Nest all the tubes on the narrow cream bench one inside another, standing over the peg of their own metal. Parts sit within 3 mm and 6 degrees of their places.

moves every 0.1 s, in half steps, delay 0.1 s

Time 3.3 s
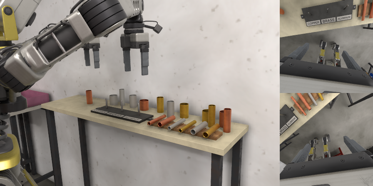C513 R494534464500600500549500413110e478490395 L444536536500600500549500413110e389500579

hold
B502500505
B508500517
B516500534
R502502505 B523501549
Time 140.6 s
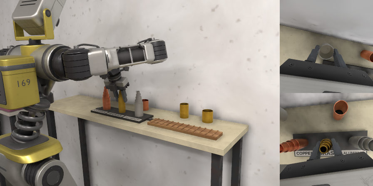C513 R473584561518593533588500452034e512519492 L458577610518595523578500437046e376526594

hold
hold
hold
R500500500
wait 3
R500500500500500500516
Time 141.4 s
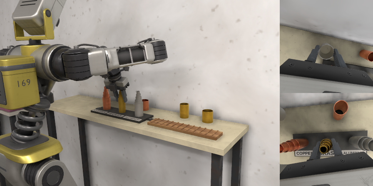C513 R473584561518593533588500452034e512519492 L458577610518596523578500437046e376526594

hold
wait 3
R500498500
R500492500
R500480500
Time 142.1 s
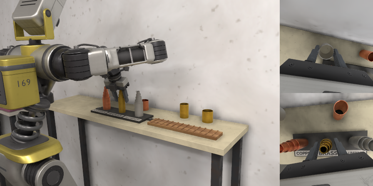C513 R473584561518593533588500452050e512519492 L458577610518596523578500437046e376526594

R503460499497502501500
R506432497496504503500
R517414494496506503503 L500494500
R535408487495508502500 L501480498500502500500
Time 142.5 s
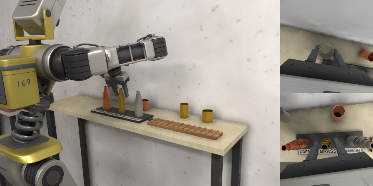C513 R474572561517593531587501450050e513512489 L458577610518596523578500437046e376526594

R555420483494510503500 L504458493500504500500
R577444476494512506500 L513432480500506500500
R593470472495512504504 L524420461500510500500
R602496469494510503500 L537426438500512500500
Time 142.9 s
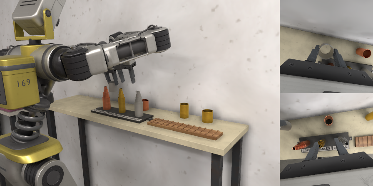C513 R488558556517595526582501443057e517508479 L460566607519595523576500435046e378520593

R602516469494508503500 L544444421499510502500
R599528470496508503500 L551462412499510502500
R598534472497506501500 L555476405500510500500
R598536472497506501500 L554488402500508500500
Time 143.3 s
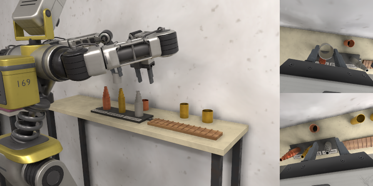C513 R509561550516596522579501438057e521513467 L469555589520596521570500429046e390514589

R598536472496508503503e508512465 L556494403498508499500
R597536469496508503500 L556498403498508499500
R596536471497506501500 L554498402500508500500
R596540471496506503500 L554500402500510500500
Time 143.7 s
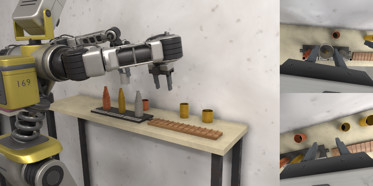C513 R528568544515597519576501435060e522515462 L480554571522596519566500425046e401513583

R587540475496506503500 L554502407500510500500
R566538480497506501500 L550506414501508498500
R544534488498504499500 L541512427501508498500
R520524493498502499500 L526520453
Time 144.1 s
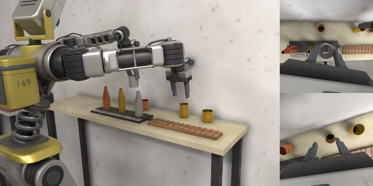C513 R547577538514598516573500432060e523520460 L492554548523596518561501420046e417512569

R504514500 L513532477498502499500
L504546493
L501550498
L500536500
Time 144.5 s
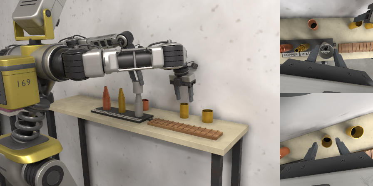C513 R549580538514598515573500431060e523521460 L495562544524596517559500420046e418516567

L499518502
L499506502
hold
hold
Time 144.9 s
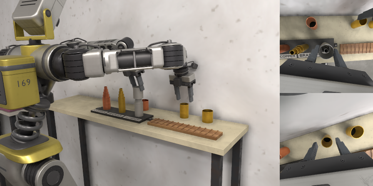C513 R548580538514598515573500431060e523521460 L495566544524596517559500420046e418518568

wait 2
R500510500 L501510498
R500522500 L501522498
R498536499 L501528498
R498542499 L500528500
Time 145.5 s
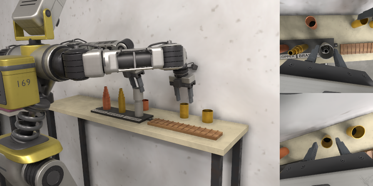C513 R548582538514598515573500431060e523522460 L495568544524596517559500420046e418519568

R498534499 L500530500
R502520501500500500460 L500534500
R500508500500500500460 L500542500
R500504500500500500460 L500548500
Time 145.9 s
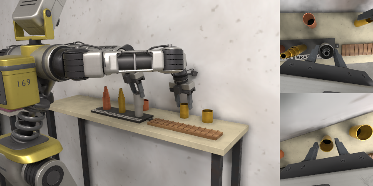C513 R548589538514598515572500431041e523524461 L495576543524596517559500420046e418523568

L500550500
L500548500
L500534500
R500502500 L500520500
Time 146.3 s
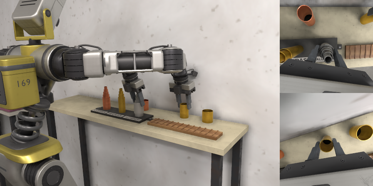C513 R548589538515598515572500431041e523524461 L495587544524596517559500420046e419528568

R498492499
R498476499
R500452500
R502438501
